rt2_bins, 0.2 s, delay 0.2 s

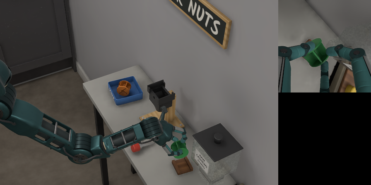R 618 -288 133, 63 -30 -72, -7 -94 33, 34, tips 0 -31 152, 11 6 146, -28 16 152. Base. Camera -126 -974 1343, 45 57 -69, 78 -62 0

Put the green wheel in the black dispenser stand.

0 128 147 148 135 128 101 221 128 128 128 128 128 128 128 128 128 128 128 128
